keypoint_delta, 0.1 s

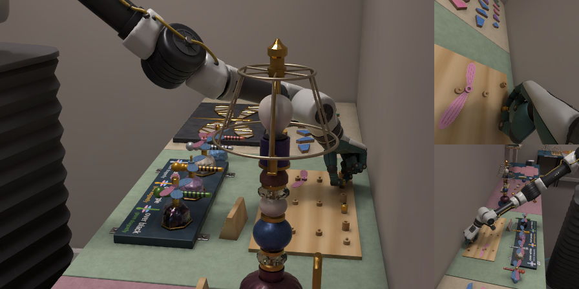R 284 513 1298, 16 98 -13, 64 0 77, 2, tips 18 33 106, 18 57 109, 7 44 66, -9 40 59, -21 40 53. Base. Camera 526, 0 30 95, 100 0 0

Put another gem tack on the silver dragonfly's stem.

R498489500504500504498500497t500502498i501493496m500500497r499501498l500501498 B500500500
